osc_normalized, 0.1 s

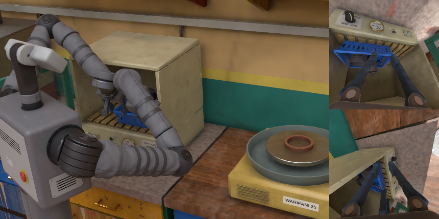R 486 45 248, 48 22 -85, -80 -29 -53, 28. L 455 225 241, 43 45 -79, -53 83 18, 42. Camera -501 -1397 1112, 53 73 -43, 78 -62 -8

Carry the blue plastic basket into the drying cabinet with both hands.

[0.000, -0.001, -0.005, 0.000, 0.000, 0.000, 0.55, 0.000, 0.000, 0.000, 0.000, 0.000, 0.000, 0.32]
